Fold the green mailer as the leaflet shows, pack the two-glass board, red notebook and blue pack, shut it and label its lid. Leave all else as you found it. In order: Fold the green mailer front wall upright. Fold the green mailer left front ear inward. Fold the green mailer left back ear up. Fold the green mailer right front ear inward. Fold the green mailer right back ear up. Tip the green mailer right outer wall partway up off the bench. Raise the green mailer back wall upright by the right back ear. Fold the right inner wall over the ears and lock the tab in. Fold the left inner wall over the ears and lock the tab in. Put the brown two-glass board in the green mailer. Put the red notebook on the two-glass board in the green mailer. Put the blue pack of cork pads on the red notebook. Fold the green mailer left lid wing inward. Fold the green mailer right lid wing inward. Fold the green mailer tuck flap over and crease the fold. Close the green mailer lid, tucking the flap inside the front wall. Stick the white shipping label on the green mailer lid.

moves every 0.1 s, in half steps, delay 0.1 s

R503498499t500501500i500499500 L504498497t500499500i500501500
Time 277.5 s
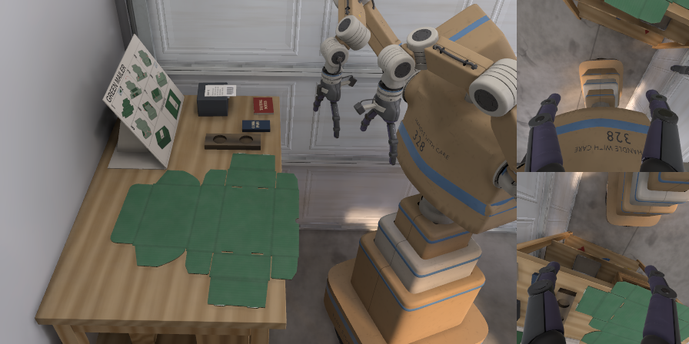C542 R551714549500600500533500406126t500426646i500574647e569635600 L576691491500600500467500594126t500575646i500426647e621625453

R476504485495500504500t500512500i500488500 L488510480505474503500t500488500i500512500e484504466
R437516466488498509500 L464530449513432505500e466512416
R406524447482498513500t500511499i500489499 L445544425521402507500t500489500i500511500e452526383
R396526444479498514500t500507499i500490499 L441548420523396508500t500493500i500510500
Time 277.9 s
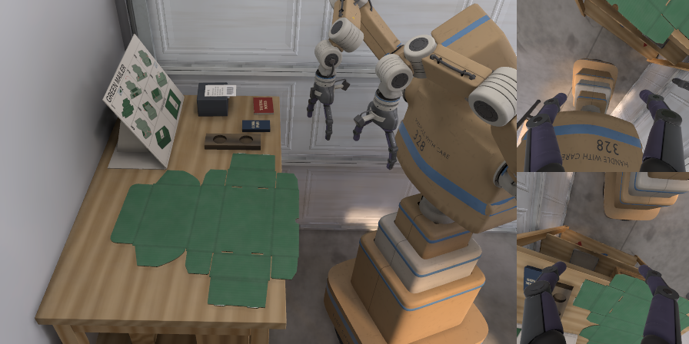C542 R540717542496600493534495406107t500438646i500561647e565638597 L569696482496600507433492574108t500562646i500438647e615628439

R397526447478498515500t500506500i500489500 L443546424521394507500t500494500i500511500e466540398
R398526450480496516500t500505500i500488500 L445546425522392505500t500495500i500511500e476540410
R400526449480496516500t500506500i500488500 L448544427522394501500t500494500i500511500
R397526447480498516500t500507500i500488500 L448544427525394500500t500493500i500511500
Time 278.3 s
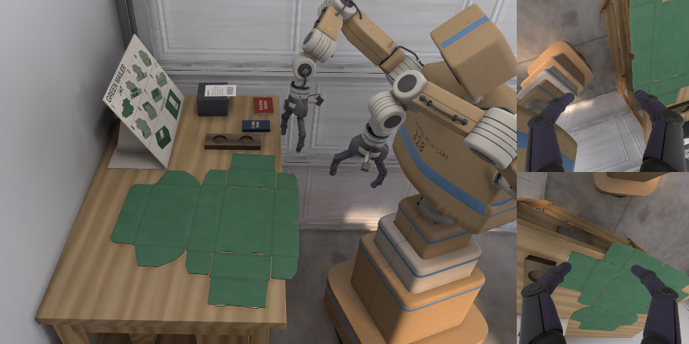C542 R518723531487597479537485408086t500445646i500548647e557645592 L557706467484597515402483505088t500555646i500451647e609636419

R395526446477498517500t500508500i500488500 L446544428526396498500t500493500i500511500
R395526446477498517500t500508500i500488500 L446544428529394497500t500492500i500511500
R423520461483498514500t500508500i500490500 L448544429530394496500t500492500i500512500
R463508480t500508500i500495500 L448544429531394496500t500492500i500505500
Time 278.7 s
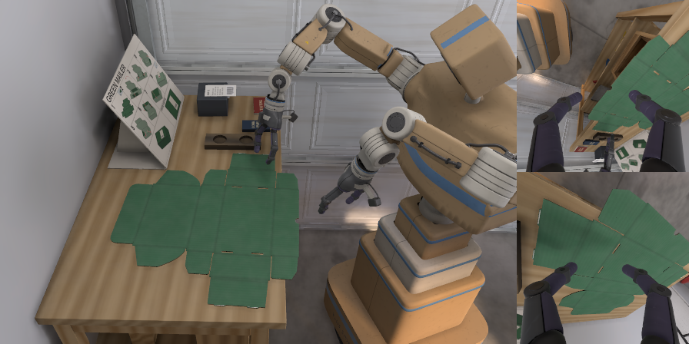C542 R498729521479592466540476412063t500455646i500534647e550653586 L545716453473595519425491435065t500545646i500464647e606648406

Rt500508500i500496500 L448542431532396495500t500492500i500505500e492550464
Rt500507500i500499500 L448542431532396495500t500489500
Rt500506500i500488498 L449540434532398495500t500498500i500507499
Rt500505500i500499500 L447544433533396493500t500490498i500519496
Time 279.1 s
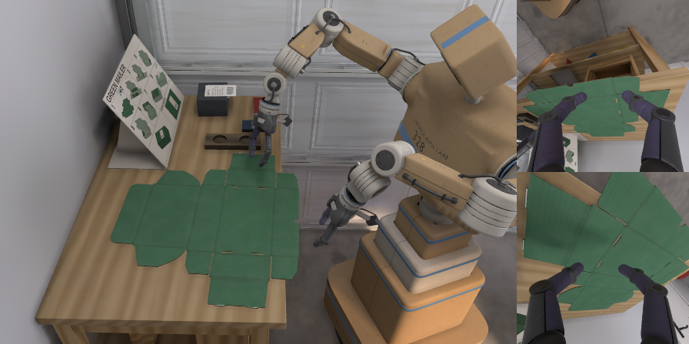C542 R497729520478591465541476412049t500464646i500530646e549654586 L533725438464592517489514402050t500535647i500469647e605659399

Rt500502500i500498500 L461530450525422495500t500496499i500505499
Rt500503500i500505501 L483512477510464499500t500487498i500511497
L497500496502490501500t500501501i500490502
L504496502
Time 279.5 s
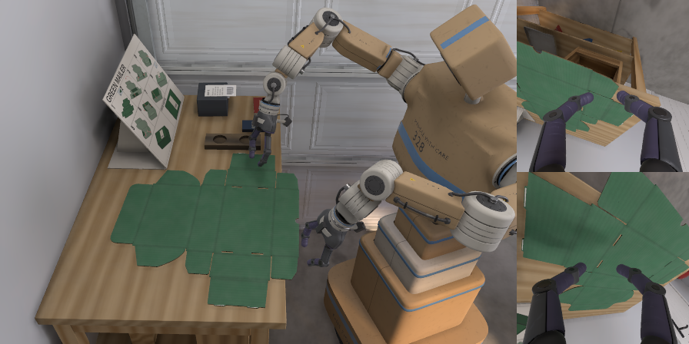C542 R496729520478591465541476412046t500468646i500530647e549654586 L527729432461591513524524406031t500527645i500479645e603664398

Ri500501500 Lt500505501
hold
hold
R505496498 L504494502
R505494498 L505494503
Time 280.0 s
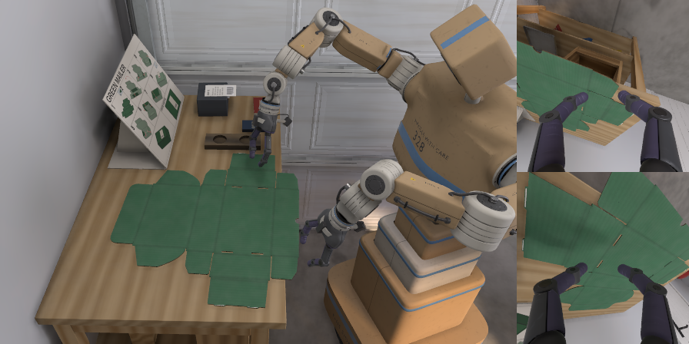C542 R496729520478591465541476412046t500468646i500531647e549654586 L528729432460591513524524406045t500531646i500469647e604664398

hold
hold
hold
B502501498
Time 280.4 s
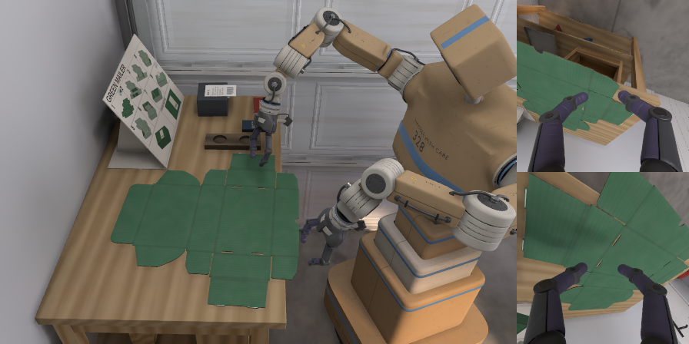C542 R497729520478591465541476412046t500468646i500531647e550654586 L528729432460591513524524406045t500531646i500469647e604663398

L503496499 B506506493
B513512485
B520518477
B527523470
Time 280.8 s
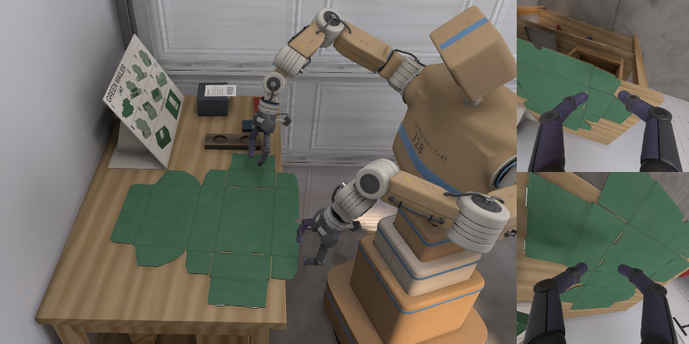C542 R494729520476591466537476410046t500468646i500531647e549654584 L522729431461591515520524405045t500531646i500469647e596663394

B533528464
B538531459
L503498499 B541534455
B545537451
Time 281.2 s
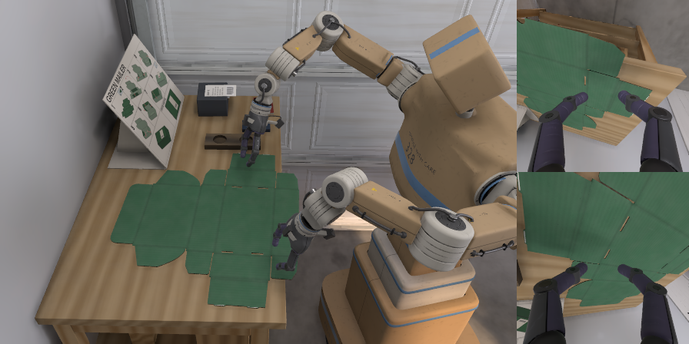C542 R486729521472591469527476407046t500468646i500531647e548654578 L503729429463591519509524403045t500531646i500469647e573663384

B545537451
B544536452
B543536453
B540534456
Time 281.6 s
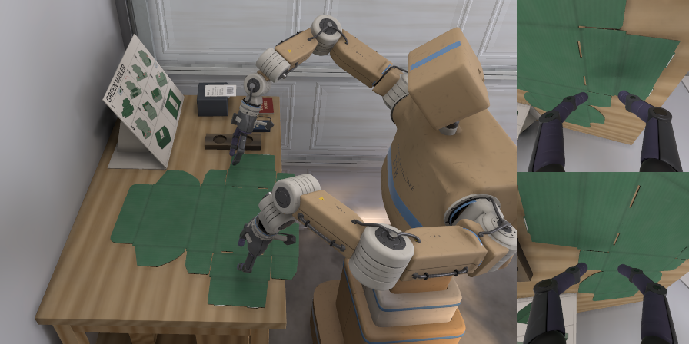C542 R477729523468591473514476404046t500468646i500531647e546654571 L481729429466591524495524403045t500531646i500469647e544663375

B536530461
B531526465
B524520473
B517515480
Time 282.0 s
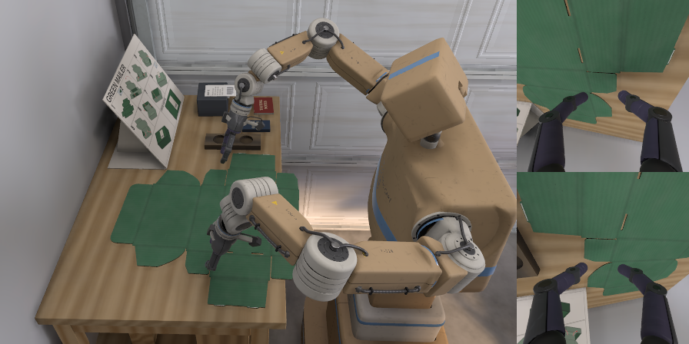C542 R470729525466591476504476403046t500468646i500531647e544654566 L465729432469591528486524404045t500531646i500469647e522663371

B510509489
hold
hold
hold
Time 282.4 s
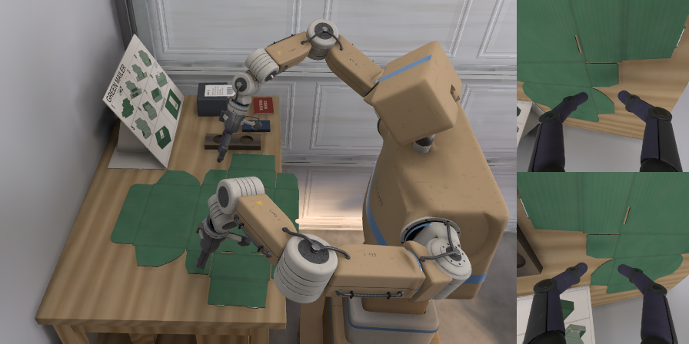C542 R469729525465591477502476403046t500468646i500531647e544654565 L462729432469591528484524404045t500531646i500469647e518663370

hold
hold
hold
hold
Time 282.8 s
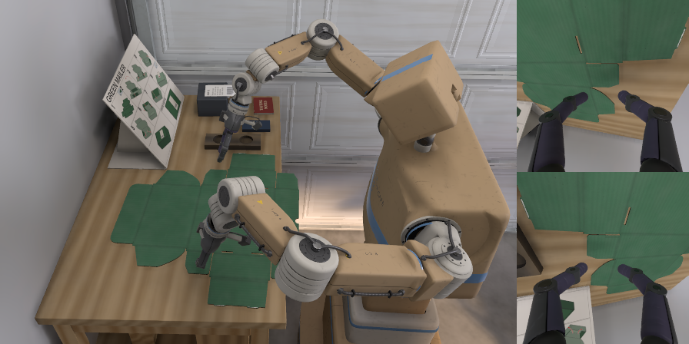C542 R469729526465591477502476403046t500468646i500531647e544654565 L462729432469591528484524404045t500531646i500469647e518663371

R508528498 L506528497
R511558497 L510560494
R512570495 L512572495
R509560496 L509560496
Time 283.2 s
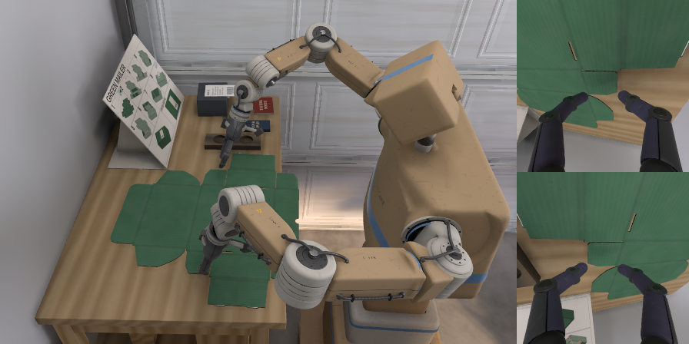C542 R470739525465591477502476403046t500468646i500531647e542659567 L463739432469591528484524404045t500531646i500469647e516669369

R506546497 L506544497
R505532498 L505532498
R509516491 L512518504
R517514482 L520516509
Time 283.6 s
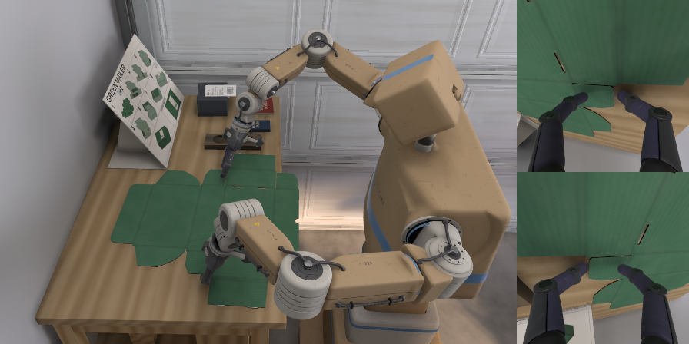C542 R471744525464591477502477403045t500469645i500531647e541662567 L464744432468590528484524404044t500530645i500469647e516673368

R518512467 L520514493t500503501
R514512453e485500478 L514514469
R512512443t500499502 L510514451t500505502
R510512439 L510510444t500510503
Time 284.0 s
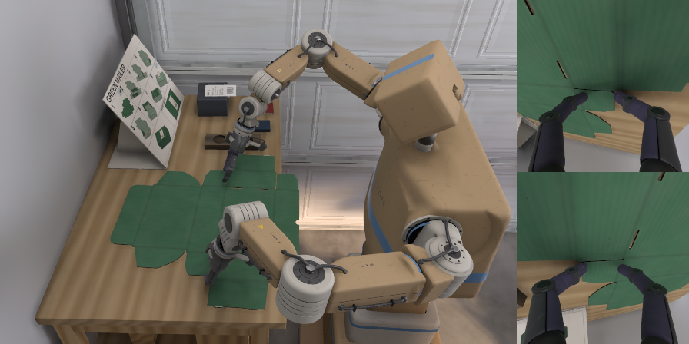C542 R473744518464591479502478403047t500467645i500531647e539661564 L466745428468590528483524404037t500523643i500469647e517673364

R510514439495500497500 L509508441t500513504
R510514444 L506508446t500516504
R509516462t500504501 L504508463t500518504
R505512478 L504506480498502499500t500520504
